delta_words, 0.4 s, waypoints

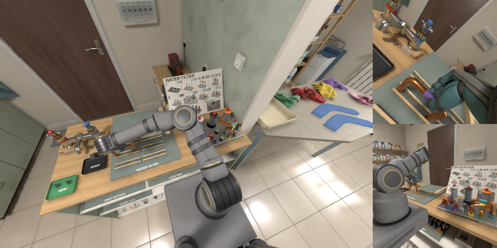R -348 600 331, 0 100 0, -32 0 95, 13, tips 13 25 105, 18 50 106, 3 51 105. Base. Head -19 51. Camera 1545, 0 78 63, 100 0 0

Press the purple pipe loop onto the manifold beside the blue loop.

R right 0 close 13t501509498i500494498m500498500 B500500500
